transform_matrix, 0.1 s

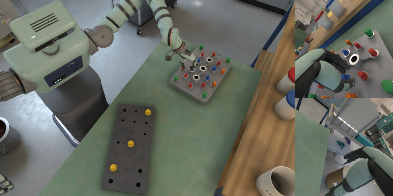R 508 -324 335, 0 0 -100, 98 -21 0, 81, tips 13 -10 103, 18 89 104, 3 90 105. L 499 473 97, 3 3 -100, -78 -62 -4, 22, tips 12 -22 104, 20 -56 105, 5 -56 105. Base. Camera 845 -125 908, -37 35 -86, 68 74 1
right matrix: 0.210 0.978 0.000 0.508 0.978 -0.210 0.000 -0.324 0.000 0.000 -1.000 0.335; gripper: 0.081; thumb: 0.013 -0.010 0.103; index: 0.018 0.089 0.104; middle: 0.003 0.090 0.105
left matrix: 0.621 -0.784 0.032 0.499 -0.784 -0.620 0.028 0.473 -0.002 -0.043 -0.999 0.097; gripper: 0.022; thumb: 0.012 -0.022 0.104; index: 0.020 -0.056 0.105; middle: 0.005 -0.056 0.105
base: 0.000 0.000 0.000

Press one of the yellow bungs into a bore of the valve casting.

right matrix: 0.209 0.978 0.000 0.508 0.978 -0.209 0.001 -0.324 0.001 0.000 -1.000 0.335
left matrix: 0.530 -0.848 0.022 0.503 -0.848 -0.530 0.012 0.421 0.001 -0.025 -1.000 0.096; gripper: 0.023; thumb: 0.012 -0.021 0.104; index: 0.020 -0.057 0.105; middle: 0.005 -0.057 0.105
